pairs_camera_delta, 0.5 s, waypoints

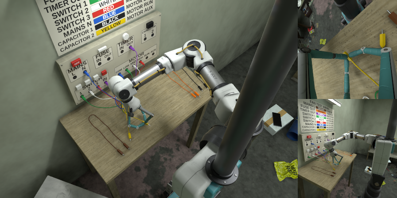R -7 139 1173, 46 69 56, -79 3 61, 7, tips 0 -6 164, 11 5 167, -10 4 167. Base. Camera 1036, 1 -60 -80

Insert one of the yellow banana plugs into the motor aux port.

position x=+25 y=-68 z=-20 rotation rx=-10.9 ry=-17.6 rz=-14.1 grip=-7 thumb thumb_x=+0 thumb_y=+1 thumb_z=-1 index index_x=-11 index_y=-2 index_z=-6 middle middle_x=+12 middle_y=-2 middle_z=-7
